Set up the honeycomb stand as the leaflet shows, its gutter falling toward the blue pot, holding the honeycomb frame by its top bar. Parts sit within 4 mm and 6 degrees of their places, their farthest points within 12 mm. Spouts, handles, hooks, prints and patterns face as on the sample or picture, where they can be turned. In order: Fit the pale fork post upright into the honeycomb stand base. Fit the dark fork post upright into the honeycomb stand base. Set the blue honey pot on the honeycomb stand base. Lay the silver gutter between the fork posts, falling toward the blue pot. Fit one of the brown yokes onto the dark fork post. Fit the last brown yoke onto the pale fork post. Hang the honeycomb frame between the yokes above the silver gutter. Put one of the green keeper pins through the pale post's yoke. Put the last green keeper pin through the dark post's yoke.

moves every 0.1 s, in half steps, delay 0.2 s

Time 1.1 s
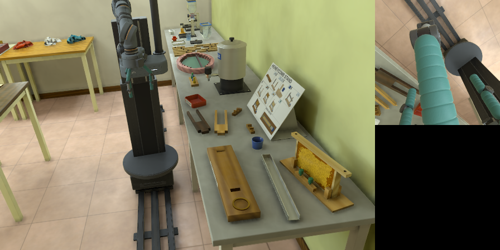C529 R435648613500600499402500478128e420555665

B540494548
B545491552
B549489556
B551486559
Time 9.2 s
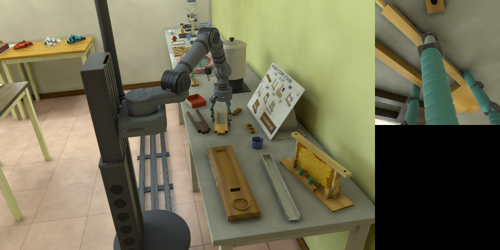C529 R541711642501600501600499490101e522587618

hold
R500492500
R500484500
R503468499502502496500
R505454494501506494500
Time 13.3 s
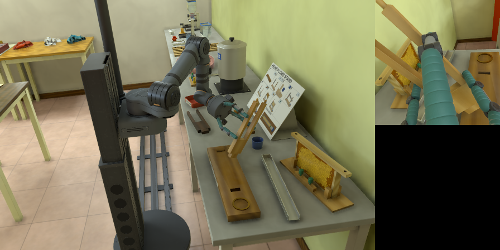C529 R550659526551514415424461448100e510591584

R463500417499528473500
R463504417501526474500
R463506417501526474500
R461510418501526474500
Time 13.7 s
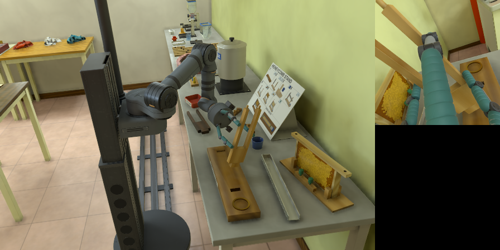C529 R543659509533505406409478466100e517597575

R464518426499524478500
R471522438500520480500
R479520459500514487500
R487516476500508491500
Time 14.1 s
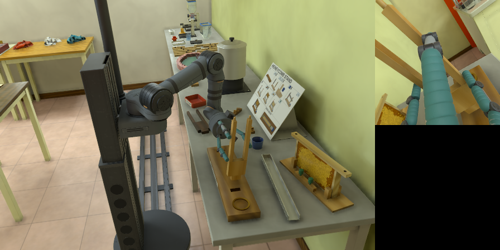C529 R535662492516501401401495484100e523603563

R495510491
hold
R501502503
hold
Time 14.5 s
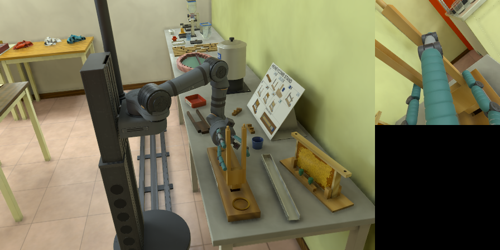C529 R533665487510500401401501490100e524606560

R500500500
hold
hold
R498502499
R497504501
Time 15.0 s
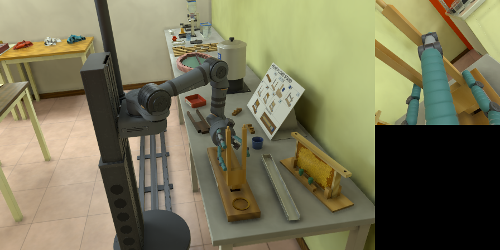C529 R533666487511500401401501489100e524606561

R497508501
R498510499
R500510500
R500512500502502501500
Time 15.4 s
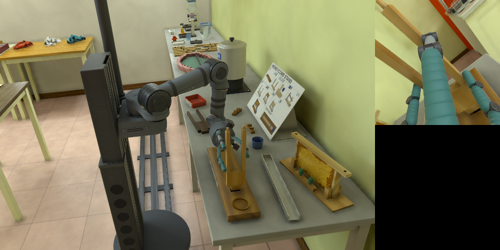C529 R532667487511500401401501489100e524608561

R500514500
R500516500500500500500
R503524499
R505530498503498503500
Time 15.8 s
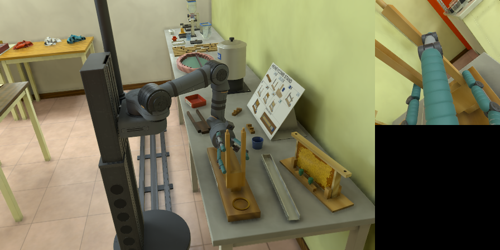C529 R532669488510500400400502490100e525610561

R508534497
R507530499506498507500
R510528498508498506500
R512528497
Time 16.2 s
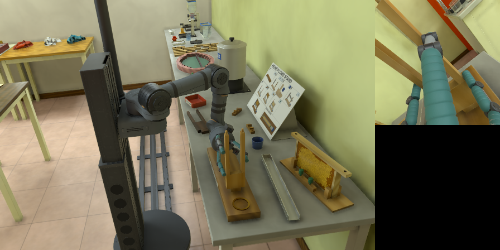C529 R531672487510498400400502490101e526614561

hold
hold
hold
R511512501504496506500
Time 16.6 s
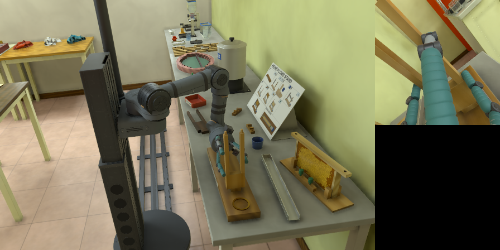C529 R531673487509498400400501491101e526615561

R509504500501496507515
hold
R503502499
hold
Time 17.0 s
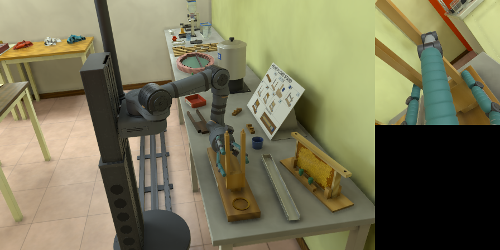C529 R532673487511498401401499489107e526615562

R500498500500500500500
hold
hold
hold
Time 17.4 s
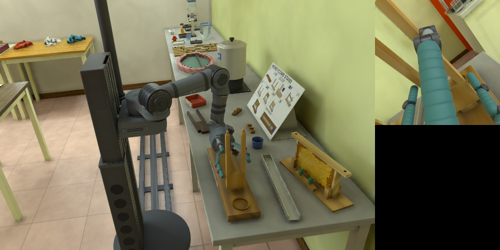C529 R532673487511499401401498489117e526615561

hold
R498498508
R497496516
R497490530501502498500
R497484540503504497500
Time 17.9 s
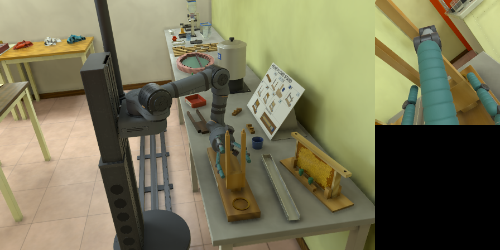C529 R532673488511499401401498489117e525614563

R498476547507508494500
R497470545513512491460
R501464536518516484460
R502458525522520481460
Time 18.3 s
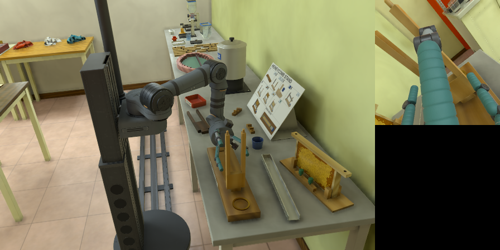C529 R531668497507503400400502493117e523605569

R502454519523524480460
R502452514523524480460
R504450511523522480460
R503450508523522480461
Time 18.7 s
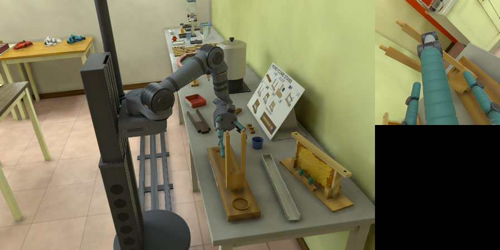C529 R532659502493520402402515510094e519587562

R502454505522522481500
R503456503522522481500
R502458501521522479500
R501460498521522479500
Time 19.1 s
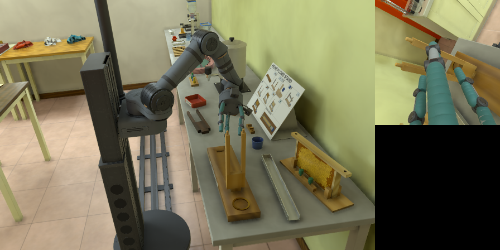C529 R532650504483537409407525527062e515575555

R500462496522522481500
R499466493522522481500
R500468491523522480500
R499470488523522480500
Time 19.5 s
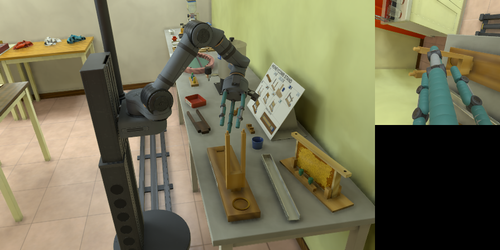C529 R533641504476555420417531547050e508564544

R498474486522522481500
R500476485524522482500
R499478482524522480500
R498480479523522480500
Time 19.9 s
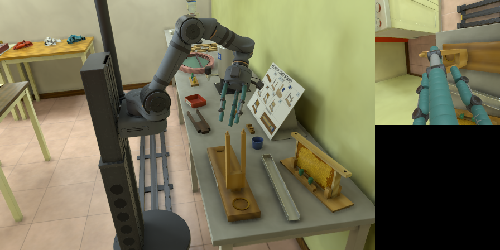C529 R533634501473574438433532567050e498557533

R497484477523522480500
R500486476523522480500
R502488472523522480500
R503490470524522480500
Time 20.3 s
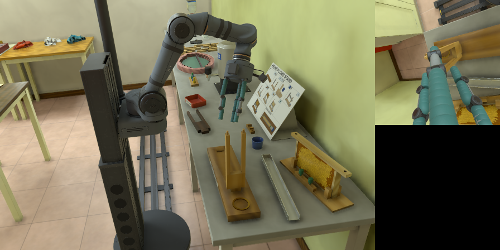C529 R533629497477587457451527583050e491554524

R501494470524522480500
R502496468523522480500
R504498467523522480500
R505500469523522480500
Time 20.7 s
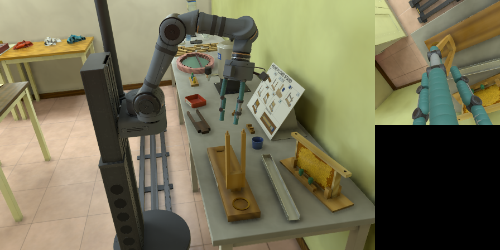C529 R533627490485596477469517593050e486554516

R505504474522520481500
R504506478518516484500
R504506486512512488500
R503504495508508493500e485506484
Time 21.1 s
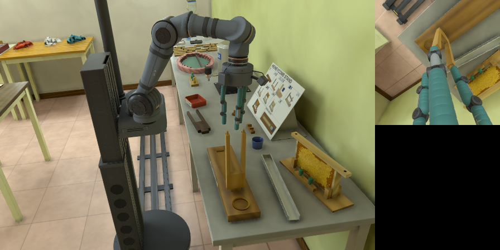C529 R534628484496600495485504599050e482555509

hold
R498502499501500498500
hold
hold
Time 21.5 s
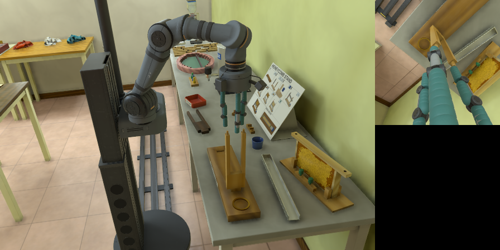C529 R535628483500600500490500600050e481556507

R502504501
R505508503
R508514502
R510518502
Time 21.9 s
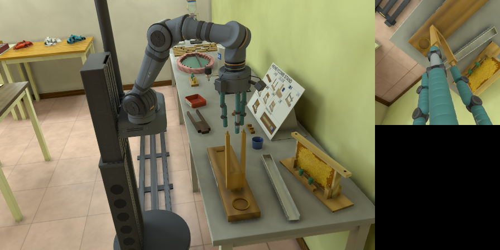C529 R535629483501600500490500599050e481556506

R506518501
R502516501
R500516500
R500518500
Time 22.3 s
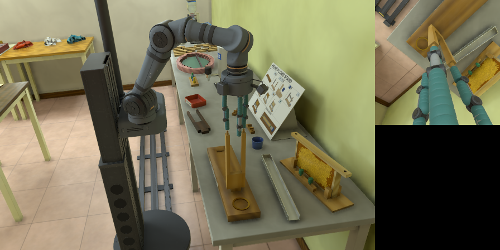C529 R537633483501600500490500599050e482557506

R501524498
R501532498499498502500
R502538496498498504500
R503544497
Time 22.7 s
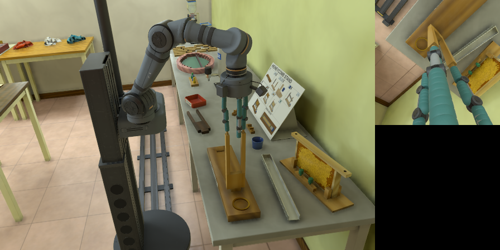C529 R536633483502600501490499600051e482557506

R502546496
R502546496
R500542496496500505500
R500538496
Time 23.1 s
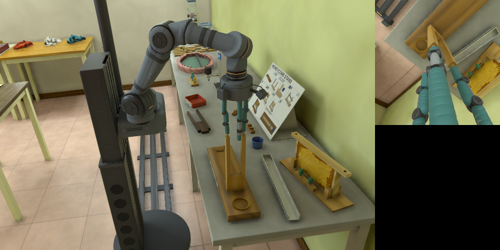C529 R536637483502600501489499599052e482557506

R500530496
R500520496498500504500
R500502496
R499486497497500501500
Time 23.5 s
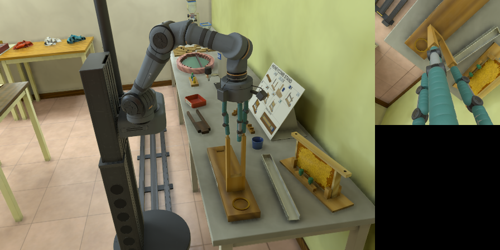C529 R537637484501600501490500599052e483557506

R498476499
R497474501499500497500
R500486500
hold
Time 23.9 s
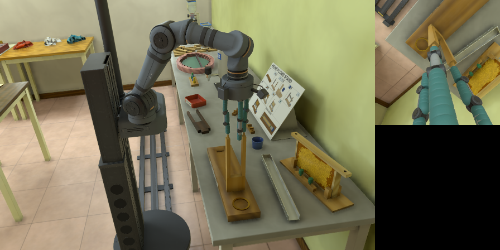C529 R537635483501600500490500599050e482557506

hold
hold
R499494502
R499486506500498500500
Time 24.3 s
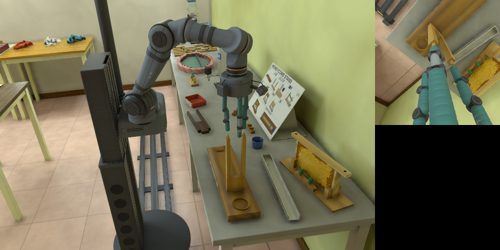C529 R537633483502600500490500599050e481556507

R498482519500492500500
R494486537499488502540
R490498564499480502540
R488514583500474500540
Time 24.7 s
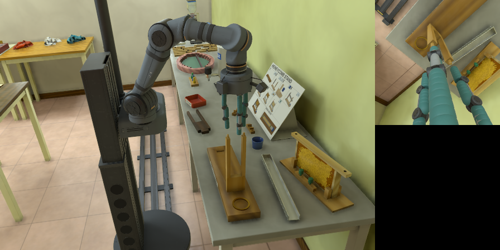C529 R536630485502600500487500599050e481555508

R485528594500472500540
R483536598500472500540
R485540599502470501540
R484544601502470501537e487500527
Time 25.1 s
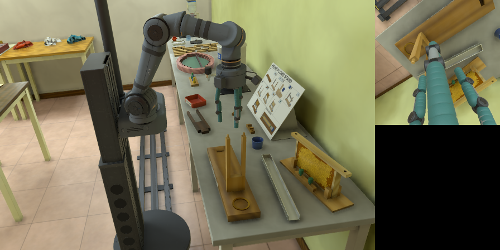C529 R534633501501600500470501595072e475552515

R483544600502470501500e495504526
R480544596502470501500
R482546597503470499500
R482548597503470499500
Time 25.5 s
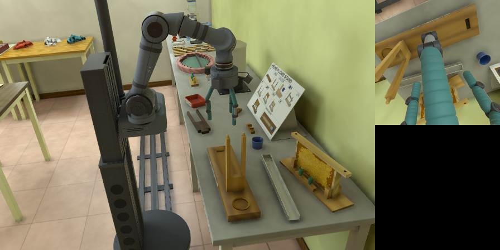C529 R530642523501600500450501586108e473551521

R482546597502470501500
R481546595502470501500
R481546595502470501500
R481546595502470501500
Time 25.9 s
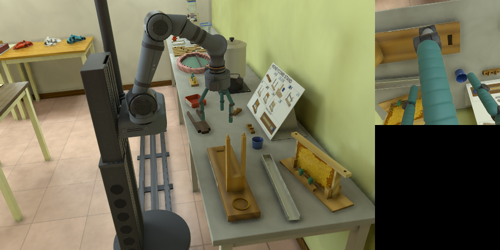C529 R525653547501600500429501571118e476552530

R479546598503468499500
R480546596503470499500
R479546594502470501500e523526559
R480546596502470501500
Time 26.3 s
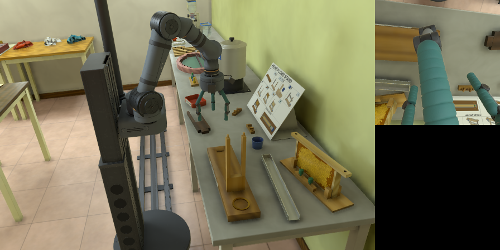C529 R520664567501600500415501553118e482555541

R480546596503470499500
R480546596503470499500
R480546596502470501500
R479544598502472501500
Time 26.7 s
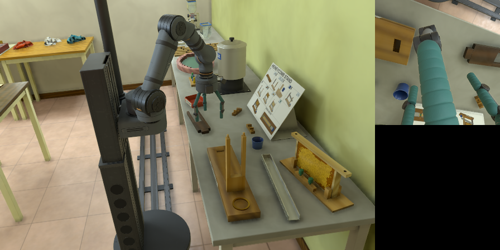C529 R515674588500600500405500532118e487561557

R477544597503472499500
R478544596503472499500
R478544596500472500500
R480544596500472500500
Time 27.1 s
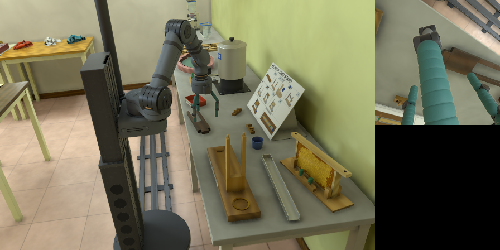C529 R510684609500600500401500511118e490570574

R479546598503472499500
R479546594503472499500
R481542584503476499500
R487538571503478499500
